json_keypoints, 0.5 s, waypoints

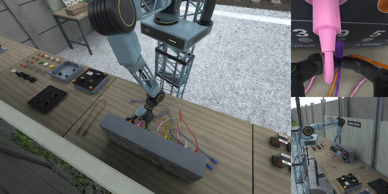R 577 228 48, 64 -1 -77, 19 -97 17, 0, tips 0 -13 155, 30 97 175, 0 9 157, -30 107 171. Camera 781 546 855, -43 -46 -78, -70 71 -3
{"arm": {"points": [500.3, 229.1, 140.6, 575.2, 237.3, 46.6, 579.0, 218.0, 50.1], "thumb": [0.0, -13.4, 155.4], "index": [30.3, 96.9, 175.2], "middle": [0.0, 9.1, 157.4], "ring": [-30.3, 107.2, 170.9]}}

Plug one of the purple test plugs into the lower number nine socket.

{"arm": {"points": [499.8, 227.1, 143.9, 573.2, 242.2, 48.4, 579.7, 208.3, 54.6], "thumb": [0.0, -20.8, 158.2], "index": [30.3, 124.3, 156.4], "middle": [0.0, 18.7, 160.2], "ring": [-30.3, 125.3, 156.1]}}
